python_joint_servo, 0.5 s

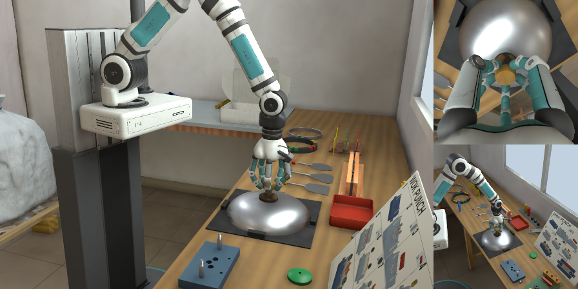R joints -17 36 114 0 31 -167, 519 139 98, 0 0 -100, -100 -7 0, 35, tips 0 -25 146, 24 -8 146, 15 21 146, -16 21 146, -25 -8 146. Torso joints 711. Base. Camera 1032 -853 578, -55 78 -31, 81 58 1
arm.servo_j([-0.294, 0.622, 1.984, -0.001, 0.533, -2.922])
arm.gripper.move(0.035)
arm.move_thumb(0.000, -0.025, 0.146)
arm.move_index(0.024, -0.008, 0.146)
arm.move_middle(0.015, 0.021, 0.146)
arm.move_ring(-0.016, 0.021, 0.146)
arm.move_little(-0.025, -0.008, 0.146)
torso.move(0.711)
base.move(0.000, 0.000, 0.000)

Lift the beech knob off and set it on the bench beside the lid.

arm.servo_j([-0.294, 0.613, 1.987, -0.002, 0.539, -2.955])
arm.gripper.move(0.020)
arm.move_thumb(0.000, -0.011, 0.139)
arm.move_index(0.007, -0.003, 0.138)
arm.move_middle(0.005, 0.007, 0.138)
arm.move_ring(-0.005, 0.003, 0.136)
arm.move_little(-0.006, -0.003, 0.136)
